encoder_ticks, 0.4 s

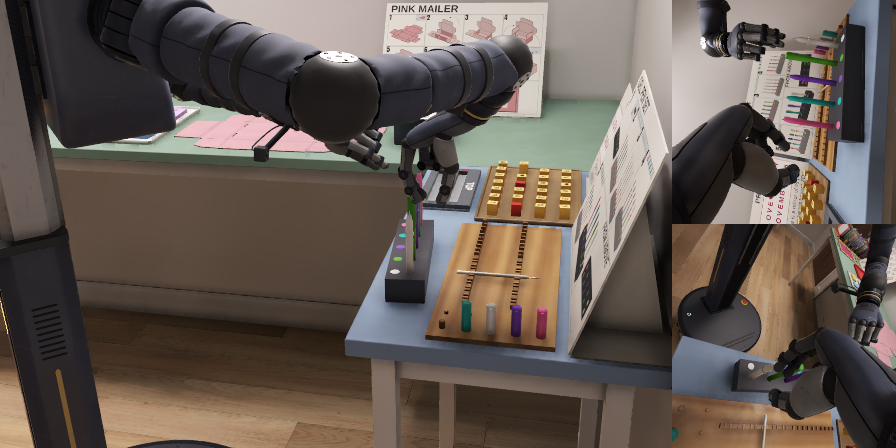R joints 63 73 -69 96 118 -91 -99, 410 -357 171, 2 -1 -100, -49 87 -1, 20, tips 15 29 125, 23 65 125, 7 65 125, -10 41 66, -21 40 59. L joints 43 29 -78 113 3 -29 4, 472 -92 130, 70 -31 -64, 7 93 -37, 9, tips 15 -30 124, 16 -64 125, 6 -44 74, -10 -41 66, -22 -39 59. Torso joints 735. Base. Camera -205 -1308 615, 40 83 -39, 89 -45 -5
2768,2877,1267,3137,3389,1011,927,20,15,29,125,23,65,125,7,65,125,-10,41,66,-21,40,59,2542,2381,1155,3337,2077,1714,2090,9,15,-30,124,16,-64,125,6,-44,74,-10,-41,66,-22,-39,59,735,0,0,2048

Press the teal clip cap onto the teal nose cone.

2698,2906,1257,3013,3384,1012,772,20,15,30,125,23,64,125,7,65,125,-10,41,66,-21,39,60,2542,2380,1155,3337,2077,1714,2090,9,16,-30,124,15,-63,125,6,-43,73,-10,-41,66,-21,-40,58,735,0,0,2048
